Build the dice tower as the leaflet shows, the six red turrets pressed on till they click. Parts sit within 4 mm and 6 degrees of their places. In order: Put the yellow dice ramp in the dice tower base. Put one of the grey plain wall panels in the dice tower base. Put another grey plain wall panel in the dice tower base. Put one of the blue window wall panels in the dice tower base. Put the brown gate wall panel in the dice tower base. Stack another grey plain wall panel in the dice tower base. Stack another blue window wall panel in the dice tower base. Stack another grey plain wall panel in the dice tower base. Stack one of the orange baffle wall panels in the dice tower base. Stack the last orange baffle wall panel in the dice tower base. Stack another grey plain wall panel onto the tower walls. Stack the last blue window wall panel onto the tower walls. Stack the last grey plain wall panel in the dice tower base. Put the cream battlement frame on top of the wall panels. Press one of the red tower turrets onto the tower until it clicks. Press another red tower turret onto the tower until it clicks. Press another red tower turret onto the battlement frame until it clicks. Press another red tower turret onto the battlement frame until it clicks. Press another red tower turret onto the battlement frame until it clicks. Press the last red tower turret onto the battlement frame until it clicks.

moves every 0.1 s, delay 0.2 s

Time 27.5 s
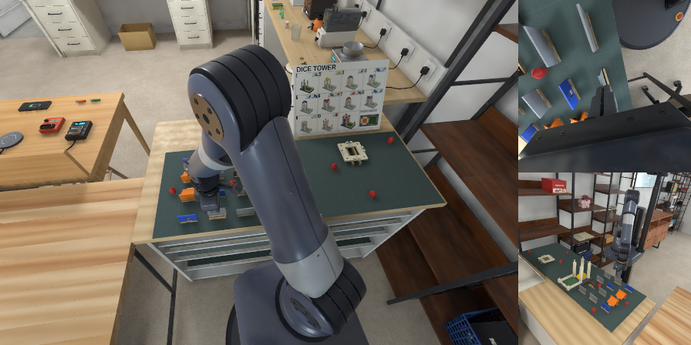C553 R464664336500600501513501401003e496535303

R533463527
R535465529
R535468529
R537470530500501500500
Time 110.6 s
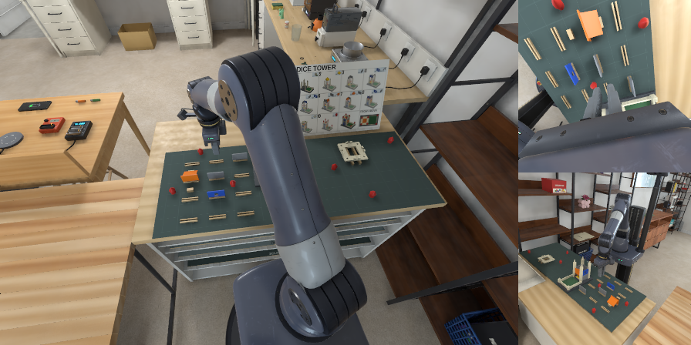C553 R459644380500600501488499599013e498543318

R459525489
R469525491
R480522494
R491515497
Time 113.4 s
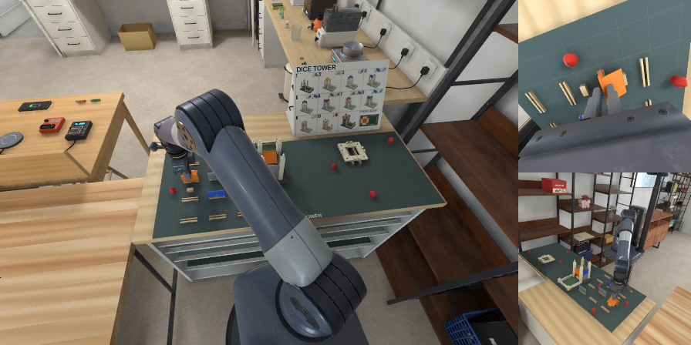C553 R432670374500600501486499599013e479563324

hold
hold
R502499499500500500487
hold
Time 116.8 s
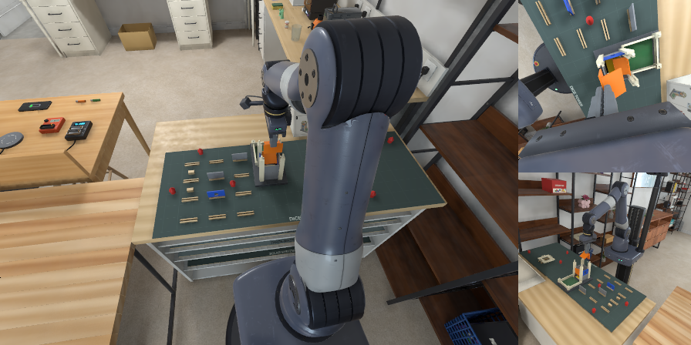C553 R511628374500600501488499599003e524528302

hold
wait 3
R502503500
R503508500
R503513500
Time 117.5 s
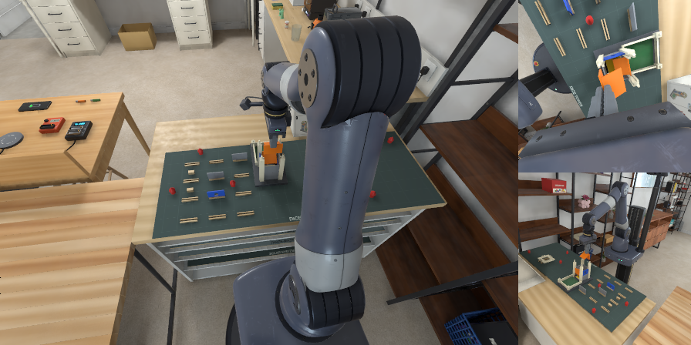C553 R511628374500600501488499599003e524528303

R501516500501500500500
R502517498
R502510499
R502505499
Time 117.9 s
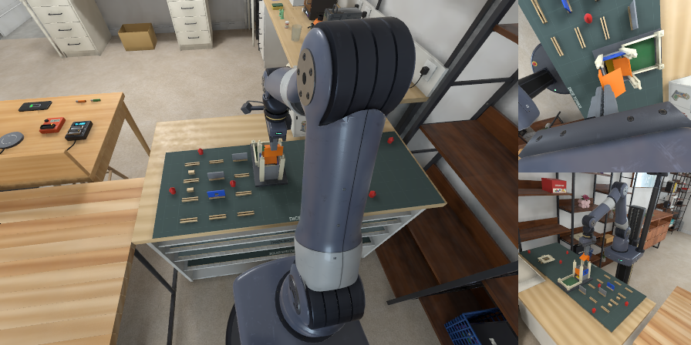C553 R511633375500600501488499599003e524529305

hold
hold
R502500499
R502494499
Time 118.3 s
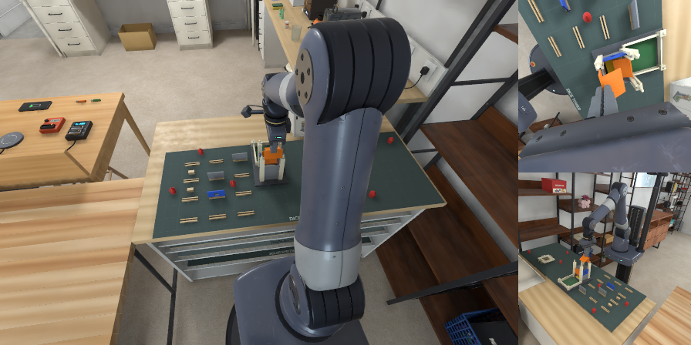C553 R511635375500600502488498599003e524529306

R502487500
R501482500
R501485500
R501491499
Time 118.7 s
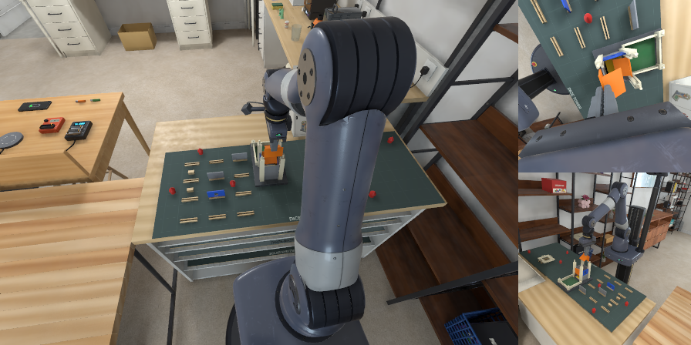C553 R511631374500600501488499599003e524528304

hold
hold
R500499500
hold
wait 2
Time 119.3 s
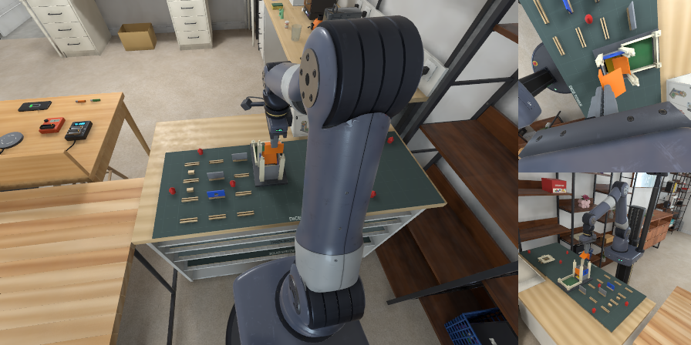C553 R511628374500600501488499599003e524528302

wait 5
R500504499
R498509499501500500500
R498513500
R500516499
R501513499
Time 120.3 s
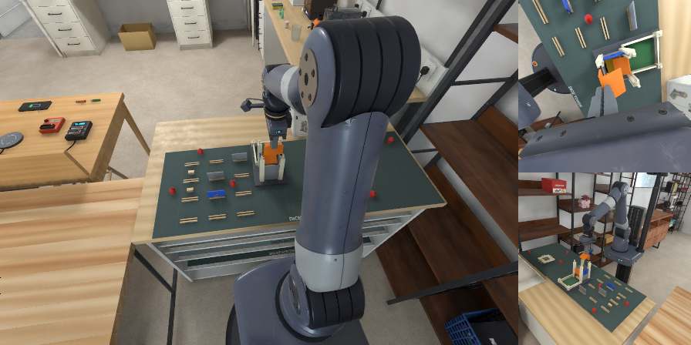C553 R511630374500600502488498599003e524528303

R501508499
R501503500
hold
hold
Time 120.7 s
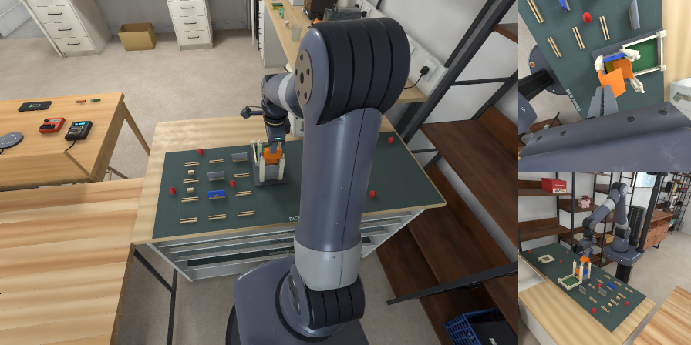C553 R511636374500600502488498599003e523529305

hold
R500507499
R500515499
R501519499
R501519499
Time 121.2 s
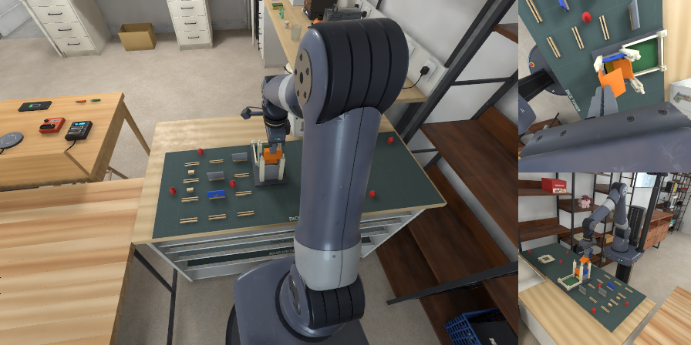C553 R511637374500600502488498599003e523530306

R501514500
R500508500
R501504499
hold
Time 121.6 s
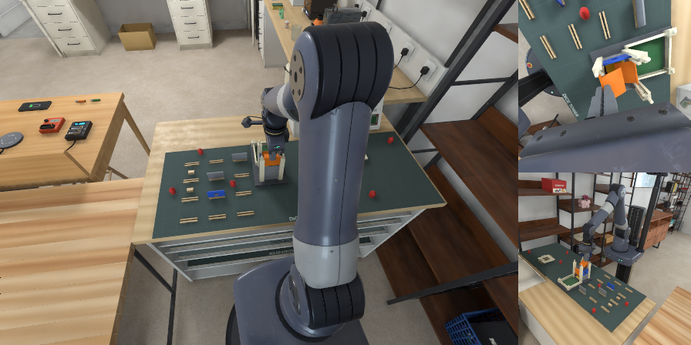C553 R511645374500600502488498599003e522532311

hold
R500501499500500500510
hold
hold
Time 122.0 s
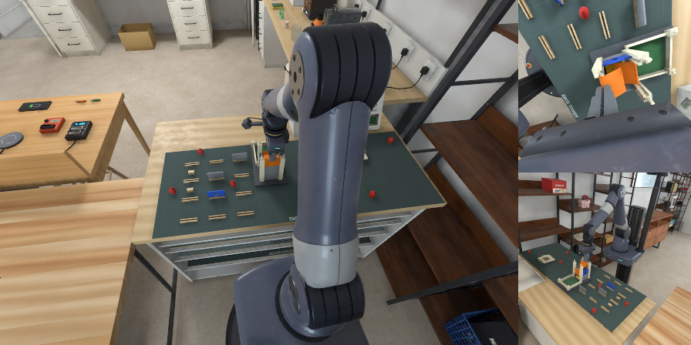C553 R511645375500600502488498599003e522532311

hold
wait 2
R501492500
R498485500
R488481500
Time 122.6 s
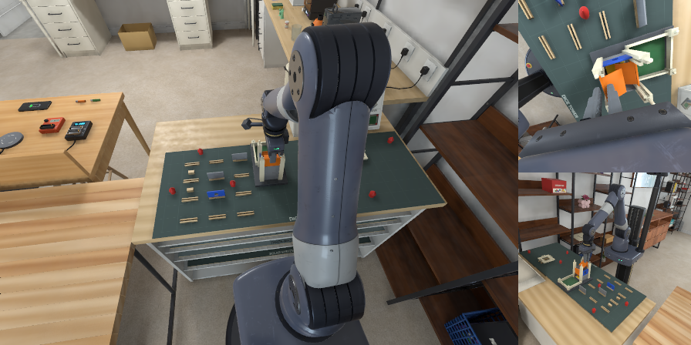C553 R511646374500600502488498599013e522532311

R476483501
R461491502
R450501502499500500505
R446510502
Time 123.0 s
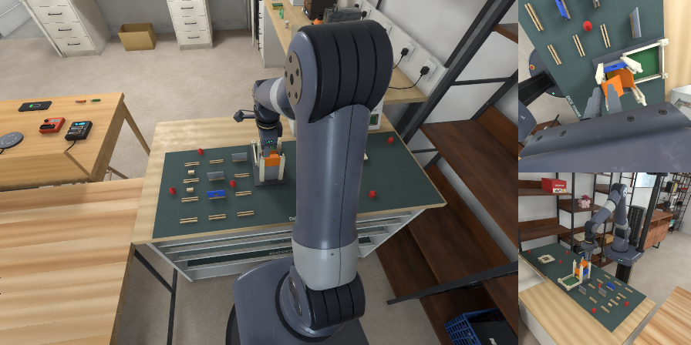C553 R503638375500600503488497599013e521531308

R448515502499499500500
R449520502
R449524502
R453527502499500501500
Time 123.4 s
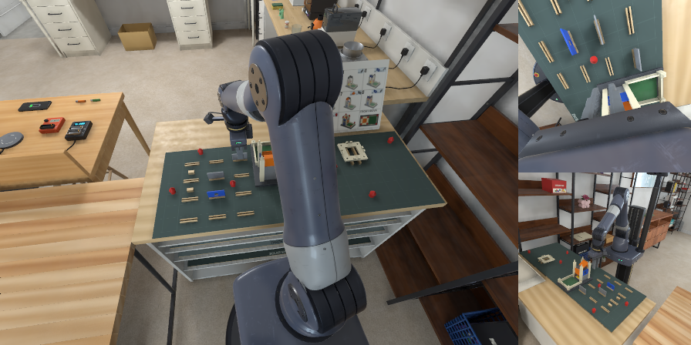C553 R480643376501600501487499599018e511535313

R458529502
R470527501
R481524500
R492515500
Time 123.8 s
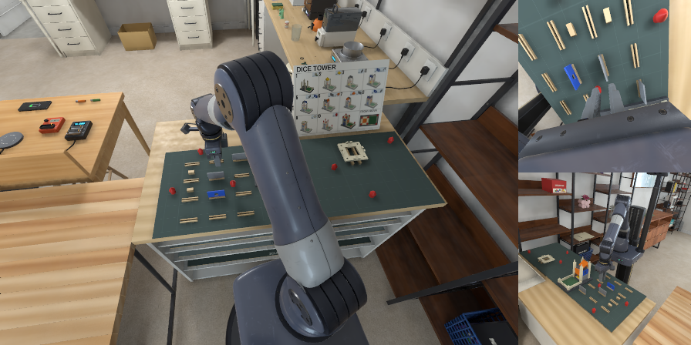C553 R461655377501600500487500599018e498545320

R498509499
hold
R501500500
hold
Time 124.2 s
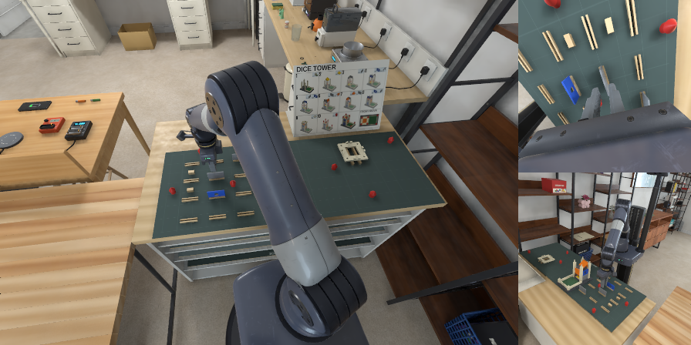C553 R457662377500600500487500599018e493550323

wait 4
R501505499
R501512498501499500500
R501518498
R501519499
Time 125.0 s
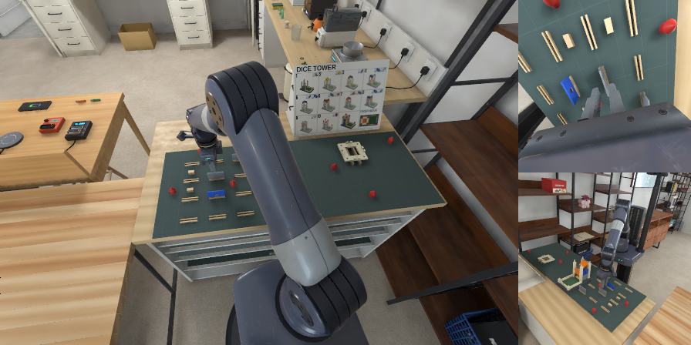C553 R457662377500600500487500599018e493551323

R501514499
R501508499
hold
hold
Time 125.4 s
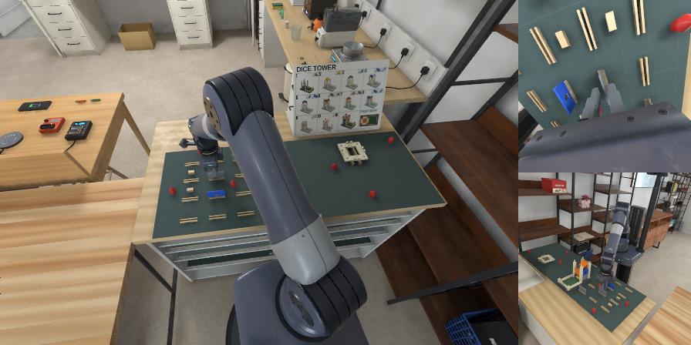C553 R457670377500600501486499599018e491554326

R501499500500500500482
hold
hold
hold
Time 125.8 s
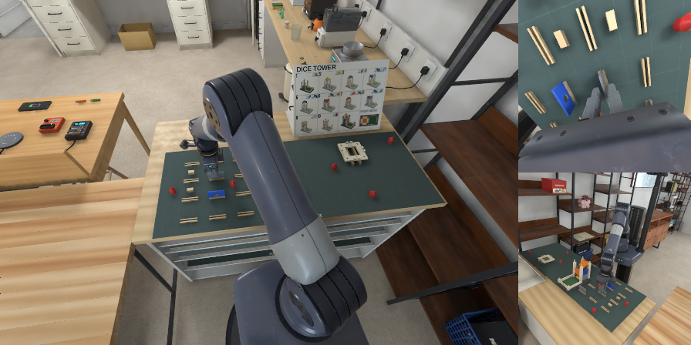C553 R457671377500600501486499599012e491555326

hold
hold
R501493499
R502485499500501500500
R508473500500505500500
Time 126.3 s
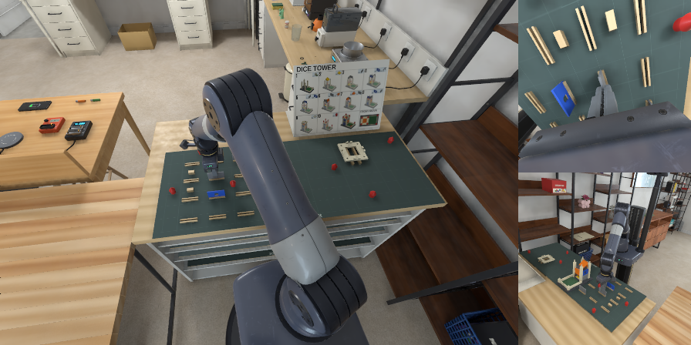C553 R457671377500600501486500599003e491555326

R515465502500511500500
R520464502500522500500
R522468502500531500500
R524471502500535500500
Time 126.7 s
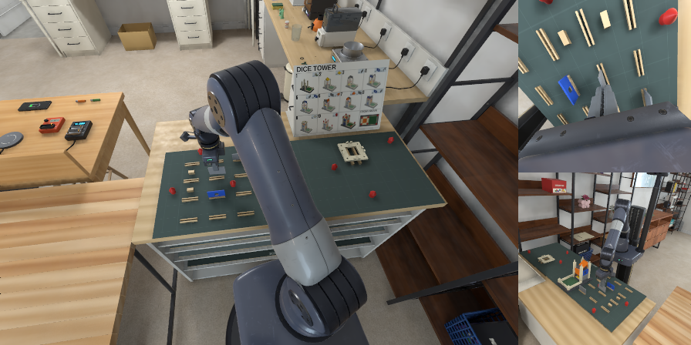C553 R460661377500600501495499600003e495549323

R524473502500536500500
R525475502500536500500
R527475502500537500500
R527475503500536500500
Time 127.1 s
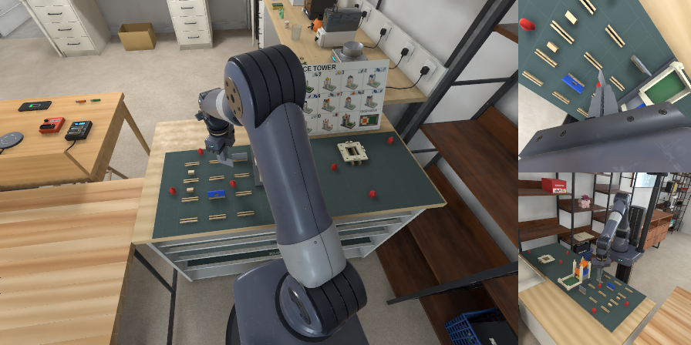C553 R469648378500600501543499590003e503541318

R527477503500536500500
R528478503500536500500
R529478502500535500500
R533479503500528500500
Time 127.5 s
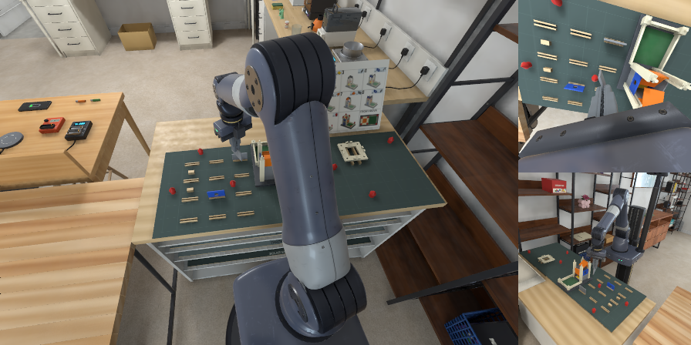C553 R481638380500600501584500554003e510536314

R536481503500521499500
R531489503500511499500
R522498502
R513503501500500500500
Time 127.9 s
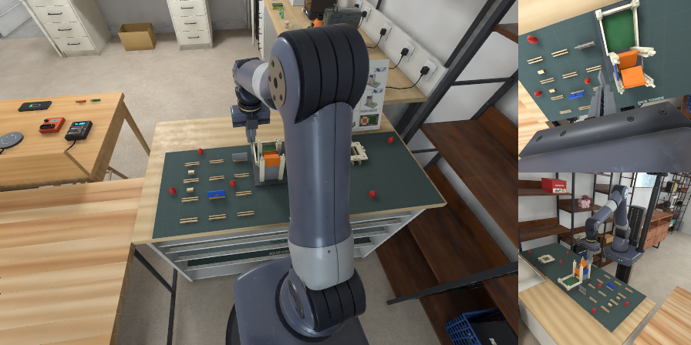C553 R495629381500600501599500514003e517532310

R506505500
hold
hold
hold
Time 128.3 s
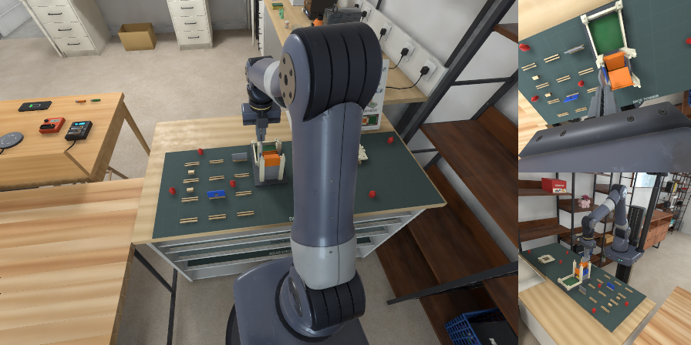C553 R501630382500600501599500511003e519532310

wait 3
R501504500
R501509501
R501513501
R501515500
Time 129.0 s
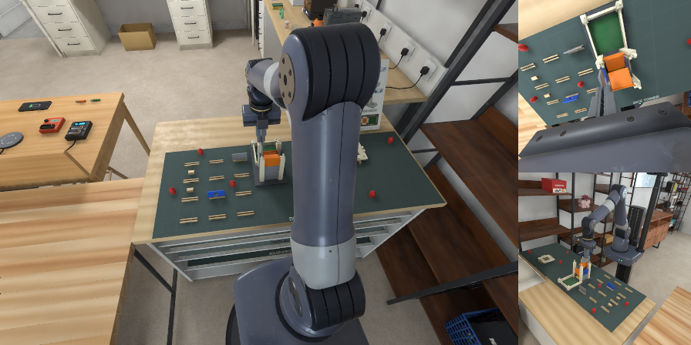C553 R501631382500600501599500512003e519532311

R501513499
R501508499
R501503499
hold
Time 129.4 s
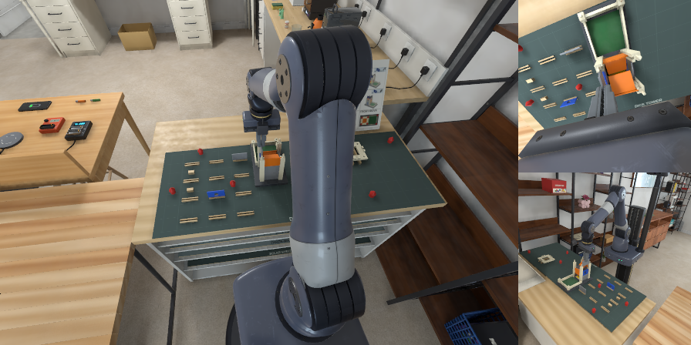C553 R501637383500600501599500512003e519534313

hold
R501507499
R501514499
R501519500
R501519500
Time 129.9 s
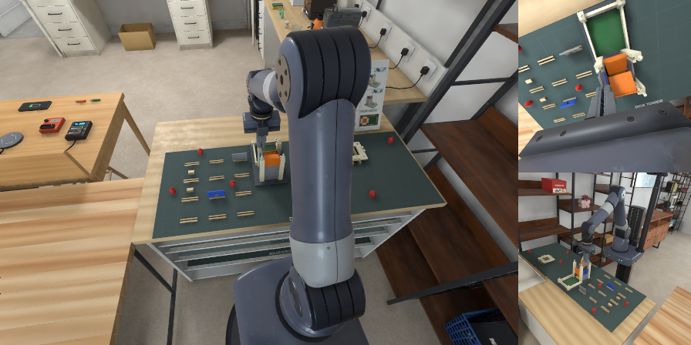C553 R501639383500600501599500512003e519534314

R501514499
R501508499
R501503499
hold
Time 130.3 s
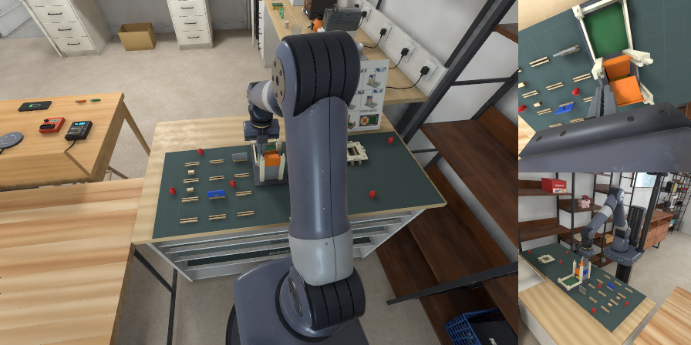C553 R501646383500600501599500512003e518537318

hold
R501503499500500500515
hold
hold
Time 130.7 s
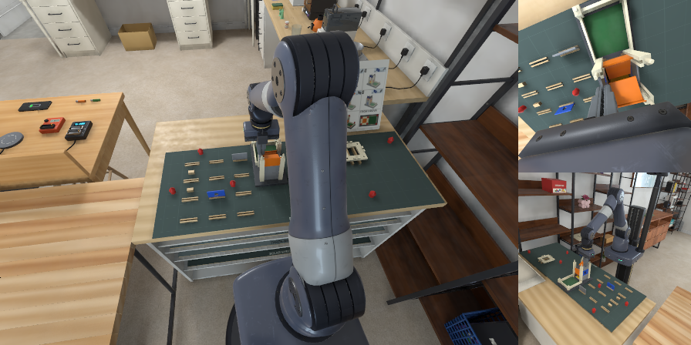C553 R501647383500600501599500512004e518537318

hold
hold
hold
R500498500
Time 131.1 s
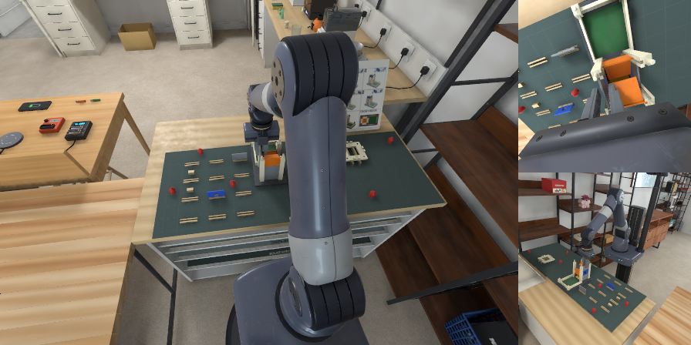C553 R501648383500600501599500512018e518537318

R500493500
R500486499
R496480496500501500500
R489478492500504500500
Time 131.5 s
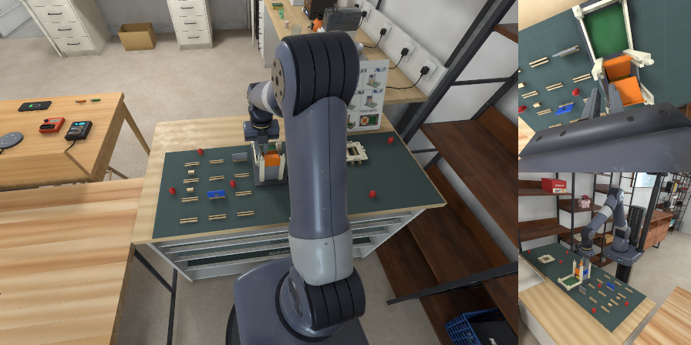C553 R501646383500600501599500512018e518537318

R480485486500515500500
R472493481500526500500
R470502479500533500500
R471506481500536501500
